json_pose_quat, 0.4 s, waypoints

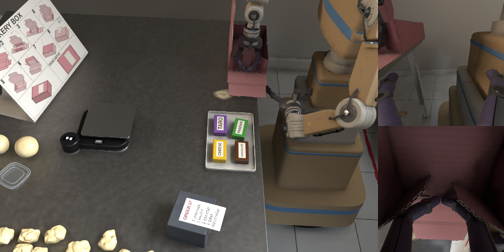R 368 40 17, 1 15 -99, -100 3 -1, 1, tips 0 -9 143, 0 8 144. L 205 103 -21, 0 -99 -10, -100 0 0, 126, tips 0 86 139, 0 -83 141. Base. Camera 538 1418 1114, 3 -69 -72, -100 -5 2
{"right": {"position": [0.368, 0.040, 0.017], "rotation": [0.059, -0.695, 0.715, 0.050], "gripper": 0.001, "thumb": [0.000, -0.009, 0.143], "index": [0.000, 0.008, 0.144]}, "left": {"position": [0.205, 0.103, -0.021], "rotation": [0.473, 0.524, -0.525, 0.475], "gripper": 0.126, "thumb": [0.000, 0.086, 0.139], "index": [0.000, -0.083, 0.141]}, "base": [0.000, 0.000, 0.000]}

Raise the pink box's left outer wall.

{"right": {"position": [0.366, 0.039, 0.010], "rotation": [0.056, -0.694, 0.716, 0.054], "gripper": 0.010, "thumb": [0.000, -0.014, 0.146], "index": [0.000, 0.012, 0.147]}, "left": {"position": [0.229, 0.093, 0.031], "rotation": [0.443, 0.554, -0.551, 0.440], "thumb": [0.000, 0.079, 0.143], "index": [0.000, -0.077, 0.145]}}
